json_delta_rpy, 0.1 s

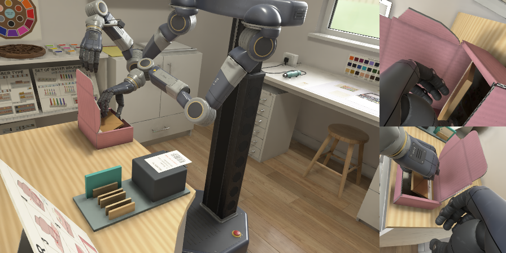R 440 -286 1013, 6 -3 -100, 48 87 0, 21, tips 15 29 124, 21 65 125, 4 65 125, -12 65 122, -27 68 109. L 470 -94 889, 37 39 -84, -93 20 -31, 35, tips 15 -21 125, 21 -71 125, 5 -71 125, -12 -70 122, -27 -72 110. Base. Camera 933 900 1389, -59 -68 -43, -78 61 10

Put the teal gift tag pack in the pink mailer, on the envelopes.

{"right": {"grip": 0.21}, "left": {"position": {"x": -2.6, "y": 0.2, "z": 2.3}, "rotation": {"roll": 0.0, "pitch": 0.7, "yaw": 0.0}}}
